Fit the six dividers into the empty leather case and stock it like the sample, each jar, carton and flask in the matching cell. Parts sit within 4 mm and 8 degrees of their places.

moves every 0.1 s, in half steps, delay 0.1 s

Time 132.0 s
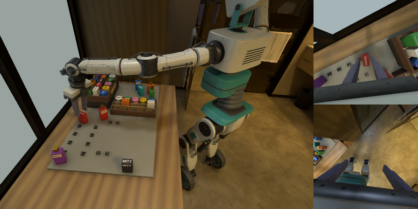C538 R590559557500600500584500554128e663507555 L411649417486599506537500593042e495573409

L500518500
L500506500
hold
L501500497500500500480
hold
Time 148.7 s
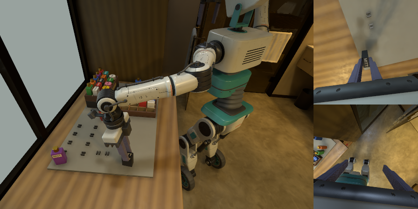C538 R590559557500600500584500554128e663507555 L480643355518598494530500595024e541563373

L498484571502568499500
L499486573502568499500
L499486573500568500500e512494498
L497486573500568500500e510496499
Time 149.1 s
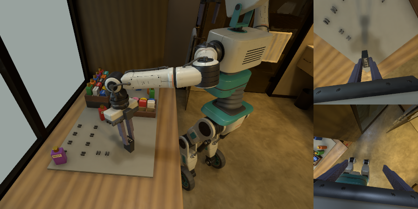C538 R590559557500600500584500554128e663507555 L480640369514598486569501572024e544560373

L497488573502566499500e504494501
L497488573501566497500e498496501
L497486573501568497500
L497486573502568499500
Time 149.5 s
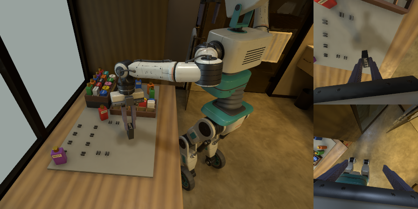C538 R590559557500600500584500554128e663507555 L479637387504598480598500522024e545559373

L497486573502566499500
L497486575500566500500e492504501
L495486576500568500500
L495486576502568499500
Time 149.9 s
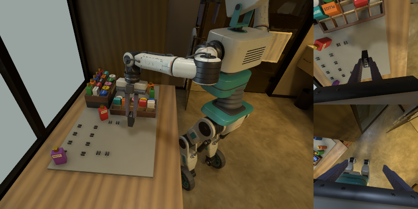C538 R590559557500600500584500554128e663507555 L478634404494598480595500470024e542558373

L498488577502566499500
L498488577502566499500e477508506
L496486578502568499500e473512508
L496486578502568499500e471510508
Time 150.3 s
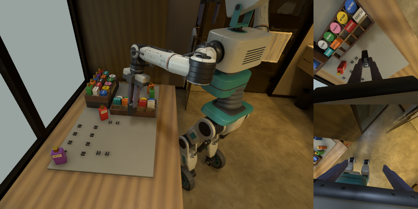C538 R590559557500600500584500554128e663508555 L478631421485598486568500426024e537560375

L498488577500566500500e464510513
L499490579500566500500e462510514
L500498577500566500500e463508515
L500520566502558499500e467506516
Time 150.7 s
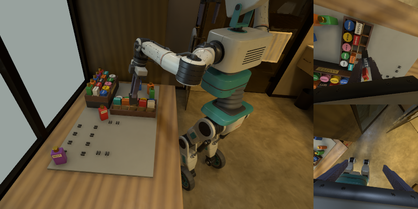C538 R590559557500600500584500554128e663507555 L477628436481598494529500404024e531561377

L499544551502546499500e474508511
L500550530500526500500
L501544510
L500524500
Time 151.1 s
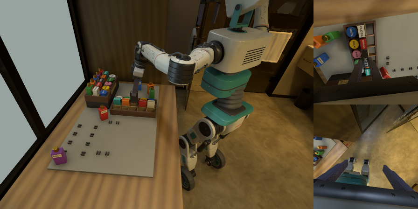C538 R590559557500600500584500554128e663508555 L477636448481598501494500400024e524562380

L499506498
hold
hold
L500504500503500501500
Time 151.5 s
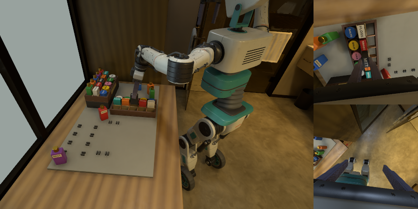C538 R590559557500600500584500554128e663508555 L477639448480598501494500400024e524562381

L497508499
L497512499
L500516500
L500520500
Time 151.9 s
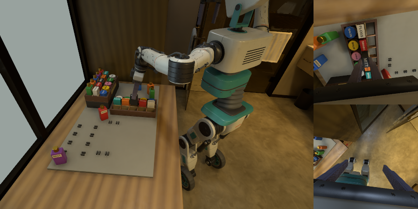C538 R590559557500600500584500554128e663508555 L477641447480598502494501400024e524562380

L500524500
L500526500
L500526500
L500520500
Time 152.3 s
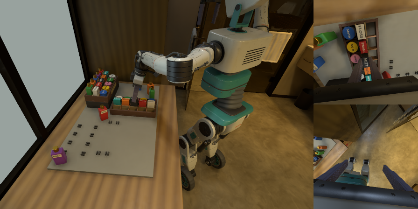C538 R590559557500600500584500554128e663508555 L477647447480598502494501400024e523562381

L501514502
hold
hold
hold
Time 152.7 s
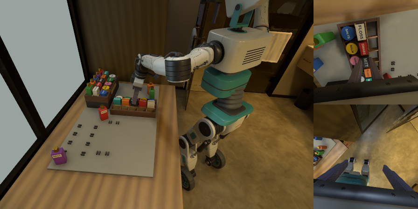C538 R590559557500600500584500554128e663508555 L477649448480598502494501400024e522562382

L499500498500500500509
hold
hold
hold
hold
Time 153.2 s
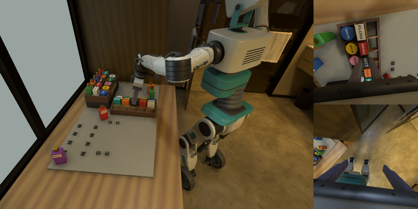C538 R590559557500600500584500554128e663508555 L477649447480598502494501400024e522562382

hold
hold
hold
L503474501e507506495
L505446507499498498500e505508496
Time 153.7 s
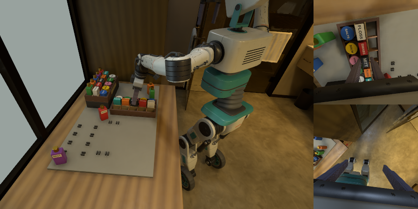C538 R590559557500600500584500554128e663508555 L477649447480598502494501400033e522562382

L518440534499488492500e474512516
L534450564499476485503
L545470590500466483500
L552488603501462480500
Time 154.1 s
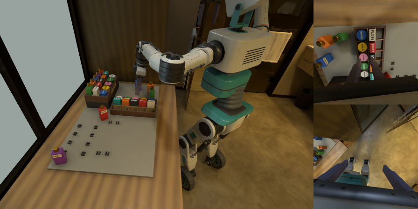C538 R590559557500600500584500554128e663507555 L484636460488599499511501401033e512565389

L556496608505462479500
L556496608507462478500
L552496604508462480500
L547498596507464483500
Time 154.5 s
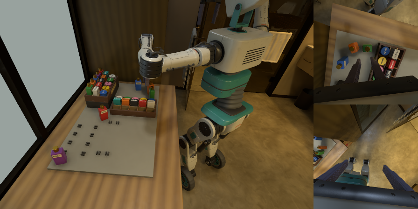C538 R590559557500600500584500554128e663507555 L494635481502600501535500407036e499570403

L533506567507476489500
L517514534504488494500
L506512511
hold
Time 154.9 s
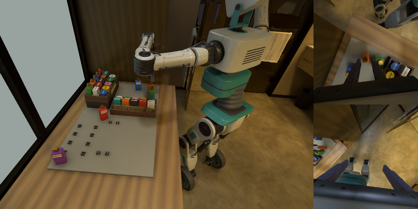C538 R590559557500600500584500554128e663507555 L501637493509599505550500413036e492574415

hold
hold
L498516501
L498530501
L498530501
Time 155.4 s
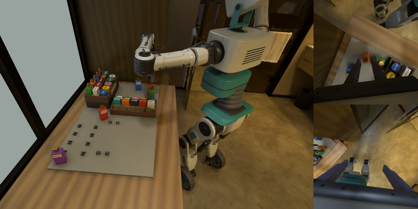C538 R590559557500600500584500554128e663507555 L500639493509599505550500413036e492574414

L500524500
L500514500502498499500
hold
L502500499500500500500
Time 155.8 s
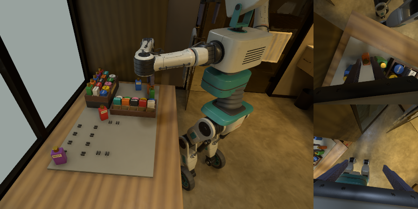C538 R590559557500600500584500554128e663507555 L500644493510599506550500414036e493574414

L500498500500500500479
hold
L500500500
hold
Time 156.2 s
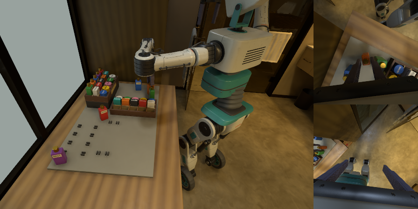C538 R590559557500600500584500554128e663507555 L500644493510599506550500414036e493574414

hold
hold
hold
hold
L499474498
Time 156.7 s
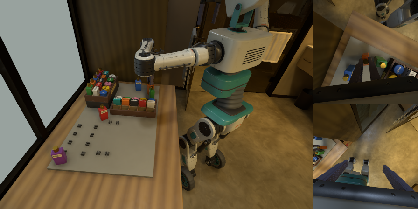C538 R590559557500600500584500554128e663507555 L500644493510599506550501414019e493574414

L499442496500502500500
L499412490500504500500
L497398480498506501500
L491402458498512501500
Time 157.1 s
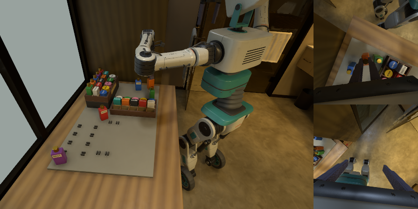C538 R590559557500600500584500554128e663507555 L500626491509599506548501412019e493572413

L487420435499520498500
L482448409499528498500
L478474391500534500500e556492418
L478486385500536500500e566498419
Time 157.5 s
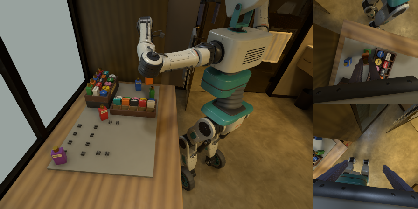C538 R590559557500600500584500554128e663507555 L497614475510599504533501406019e499569404

L478490385500536500500e573492425
L478492385498534501500e578470434
L479494389498534501500e583448442
L480518409498530501500e574444458
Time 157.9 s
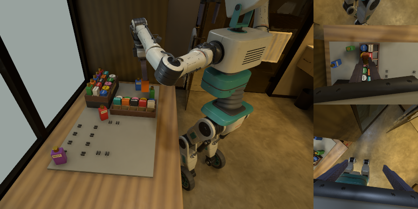C538 R590559557500600500584500554128e663508555 L492612450512599502507501400019e515567386

L485548435498522501500e554464474
L492570467e529492485
L497578491
L498564501
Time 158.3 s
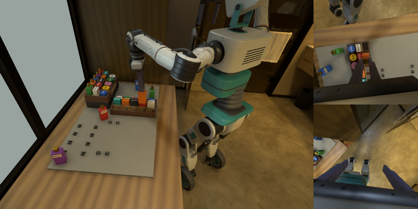C538 R590559557500600500584500554128e663507555 L489626438512599500494500400019e528559379

L501544502
L501522502
hold
hold
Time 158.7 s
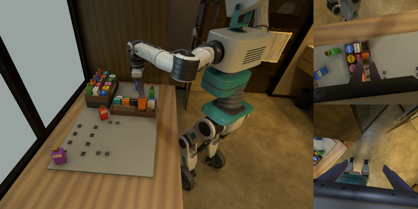C538 R590559557500600500584500554128e663507555 L489632438511599500494500400019e527559379

hold
L500502500
L500506500
L501510502
L501514502
L500520500
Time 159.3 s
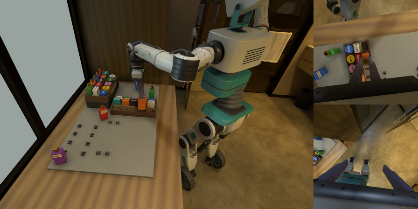C538 R590559557500600500584500554128e663507555 L489633438511599499494500400019e527559379

L502524499
L500526500
L500524500
L500520500
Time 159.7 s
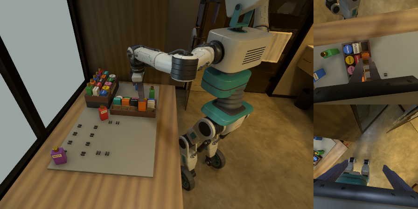C538 R590559557500600500584500554128e663507555 L489638438512599499494500400019e527559380

L500514500
hold
hold
L500500500500500500510
